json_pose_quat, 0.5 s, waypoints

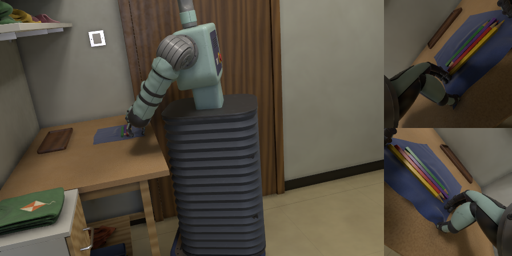R 431 -262 13, 3 1 -100, 93 36 3, 34, tips 11 16 104, 18 62 105, 4 62 105. L 356 -73 13, 2 1 -100, -94 -35 -3, 38, tips 12 -14 104, 18 -64 105, 4 -65 105. Base. Camera -211 1416 534, 18 -93 -32, -98 -16 -11
{"right": {"position": [0.431, -0.262, 0.013], "rotation": [0.010, 0.567, 0.823, 0.012], "gripper": 0.034, "thumb": [0.011, 0.016, 0.104], "index": [0.018, 0.062, 0.105], "middle": [0.004, 0.062, 0.105]}, "left": {"position": [0.356, -0.073, 0.013], "rotation": [0.012, -0.823, 0.568, -0.006], "gripper": 0.038, "thumb": [0.012, -0.014, 0.104], "index": [0.018, -0.064, 0.105], "middle": [0.004, -0.065, 0.105]}, "base": [0.000, 0.000, 0.000]}

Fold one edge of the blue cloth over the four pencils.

{"right": {"position": [0.431, -0.262, 0.011], "rotation": [0.010, 0.568, 0.823, 0.013], "gripper": 0.020, "thumb": [0.013, 0.018, 0.104], "index": [0.018, 0.061, 0.105], "middle": [0.004, 0.060, 0.106]}, "left": {"position": [0.357, -0.073, 0.011], "rotation": [0.013, -0.823, 0.568, -0.007], "gripper": 0.008, "thumb": [0.014, -0.038, 0.098], "index": [0.017, -0.049, 0.102], "middle": [0.004, -0.056, 0.103]}}
